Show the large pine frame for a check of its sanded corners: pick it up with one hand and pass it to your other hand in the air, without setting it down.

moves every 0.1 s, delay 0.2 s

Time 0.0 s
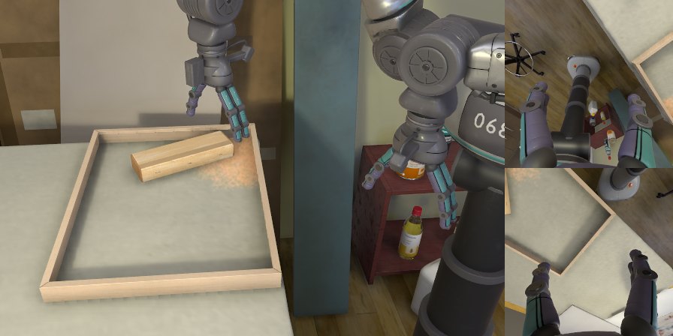C535 R488587397500600500575500434084t500450596i508549597m492549597e526522431 L544590357500600500425500566083t500550596i508451597m492451597e592544328

hold
R503504507500498500500t500504500i500496500m500496500
R507510518500495500500t500507500i500493500m500493500
R510516529500492500500t500510500i500490500m500490500e510495511
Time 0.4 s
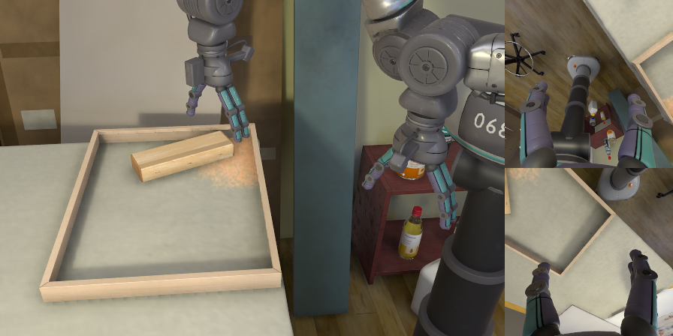C535 R488587397500600500575500434084t500450596i508549597m492549597e526522431 L544590357500600500425500566083t500550596i508451597m492451597e592544328

R513522536500489500500t500510500i500490500m500490500e517489497
R515525539500488500500t500509500i500489500m500489500e515490491
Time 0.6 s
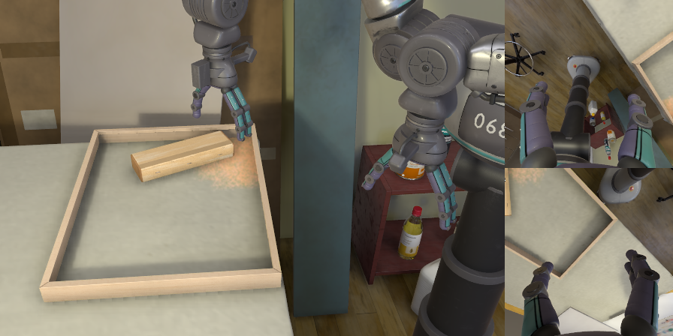C535 R490590402500600500578500438077t500455596i508544597m492544597e526522434 L544590357500600500425500566083t500550596i508451597m492451597e592544328

R515528540500487500500t500507500i500489500m500489500e507496497
R514531540500486500500t500506500i500490500m500490500e498502506
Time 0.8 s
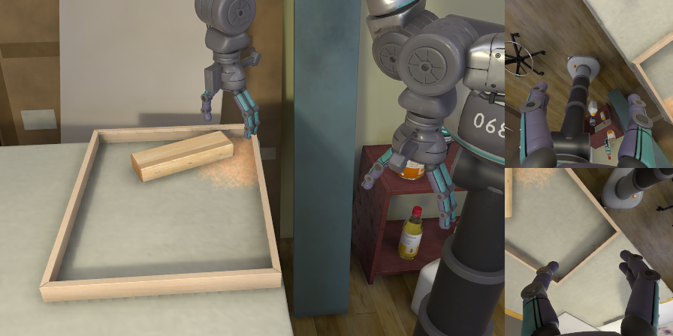C535 R493596410500600500583500445065t500462596i508537597m492537597e530520434 L544590357500600500425500566083t500550596i508451597m492451597e592544328

R513533539500485500500t500505500i500496500m500496500e490507513
R513535537500485500500t500506500i500497500m500497500
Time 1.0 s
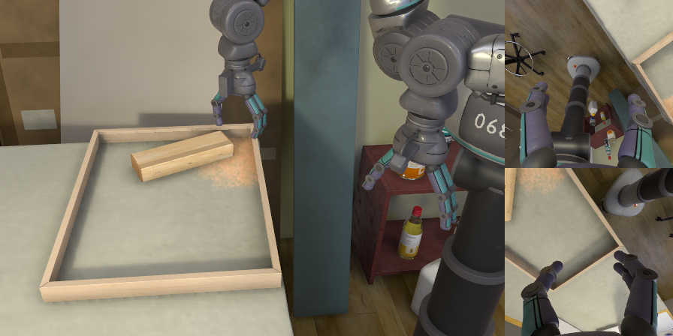C535 R496602419500600500588500453054t500466597i508531597m492531597e532518433 L544590357500600500425500566083t500550596i508451597m492451597e592544328

R512537534501484500500t500501500i500495499m500495499
R512540531501484500500t500515498i500484497m500484497
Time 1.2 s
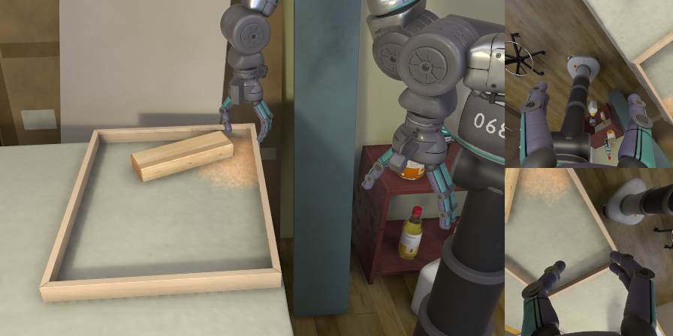C535 R499609428500600500593500464048t500469597i508528597m492528597e530520436 L544590357500600500425500566083t500550596i508451597m492451597e592544328

R510542528500484500500t500499500i500499500m500499500
R509543525500484500500t500500499i500504500m500504500
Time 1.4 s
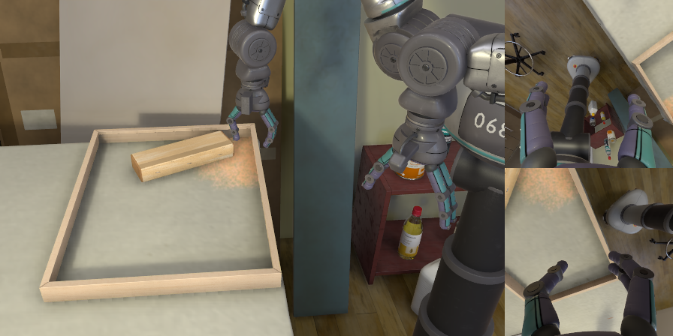C535 R501618435500600500597500475044t500470597i508525597m492525597e525523439 L544590357500600500425500566083t500550596i508451597m492451597e592544328

R507543521500484500500t500499500i500505501m500505501
R506538516500486500500t500499500i500504500m500504500
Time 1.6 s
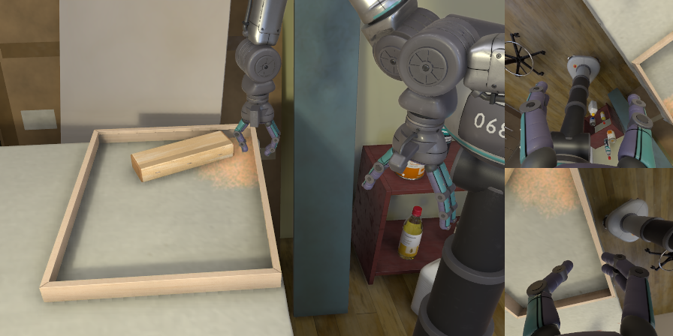C535 R503627441500600500599500487034t500475596i508520596m492520596e520529442 L544590357500600500425500566083t500550596i508451597m492451597e592544328

R504532511500488501500
R502521506500492501500t500499500
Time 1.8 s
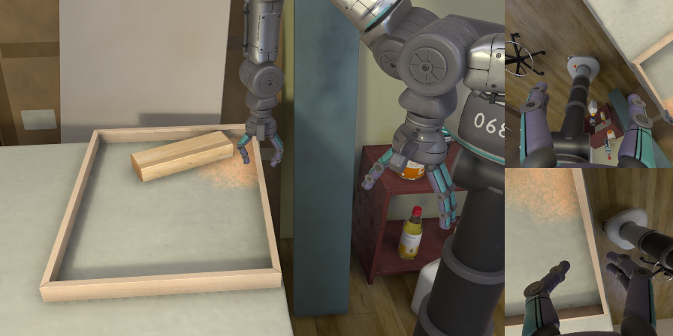C535 R505637445501600500600499499039t500474596i508524597m492524597e513537444 L544590357500600500425500566083t500550596i508451597m492451597e592544328

R501509502
hold
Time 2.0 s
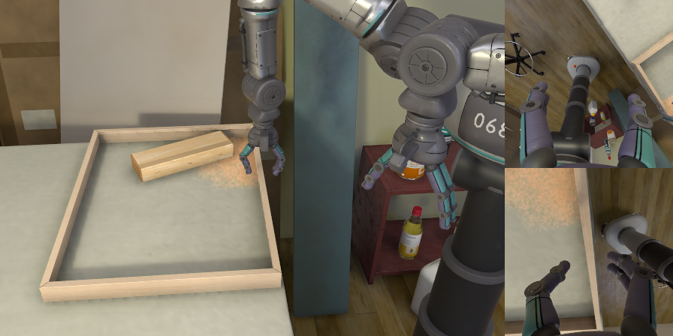C535 R506643447500600500600500507041t500473596i508525597m492525597e509543443 L544590357500600500425500566083t500550596i508451597m492451597e592544328

hold
hold
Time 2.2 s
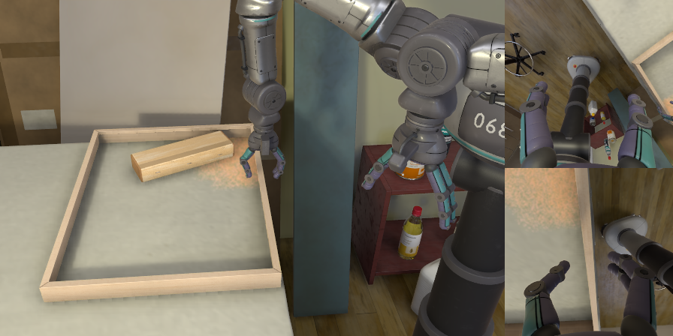C535 R506644447500600500600500508042t500473596i508526597m492526597e508546443 L544590357500600500425500566083t500550596i508451597m492451597e592544328

hold
R501512501t500502500i500498500m500498500e492513491
R502524501t500505500i500495500m500495500e486526486
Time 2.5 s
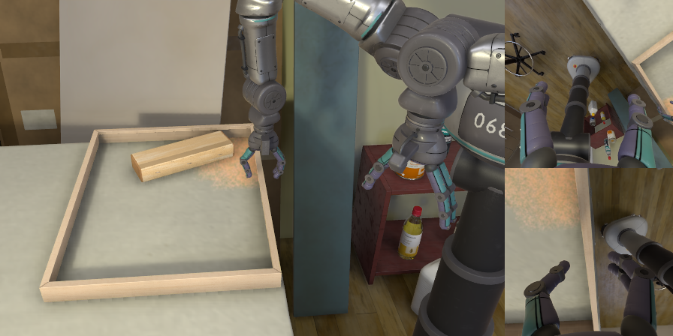C535 R506644447500600500600500508042t500473596i508526597m492526597e508546443 L544590357500600500425500566083t500550596i508451597m492451597e592544328

R502526500e488527490
R502522500t500505500i500495500m500495500e492523495
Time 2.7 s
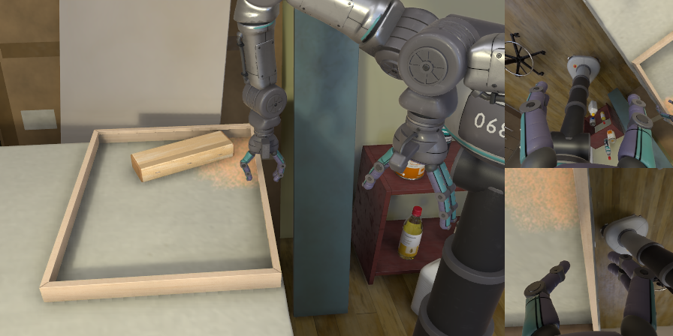C535 R506648448500600500600500508040t500474596i508525597m492525597e506548441 L544590357500600500425500566083t500550596i508451597m492451597e592544328

R502512501t500505500i500495500m500495500e496514497
Rt500505500i500495500m500495500
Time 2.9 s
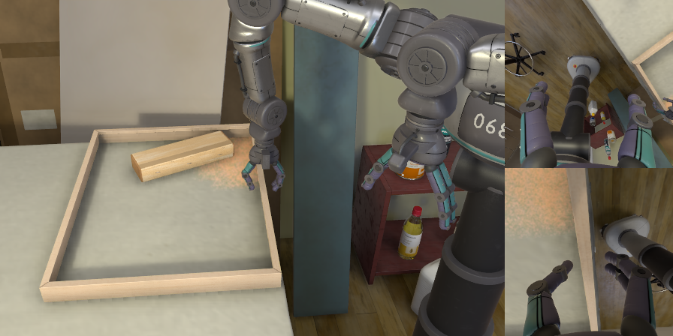C535 R506653447500600500600500508034t500477596i508522597m492522597e503554439 L544590357500600500425500566083t500550596i508451597m492451597e592544328

R500500500t500505500i500495500m500495500
Rt500505500i500495500m500495500
